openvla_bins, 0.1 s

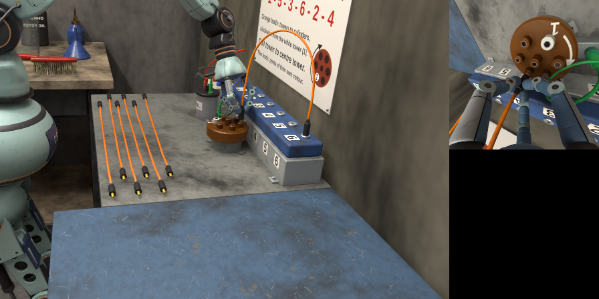R 43 -115 1272, 24 97 6, 33 -14 93, 8, tips 0 -15 146, 5 2 141, -13 7 146. Base. Camera 552, 8 -90 -42

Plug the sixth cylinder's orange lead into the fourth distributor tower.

128 130 129 128 128 128 0 128 128 128 128 128 128 128 128 127 128 128 128
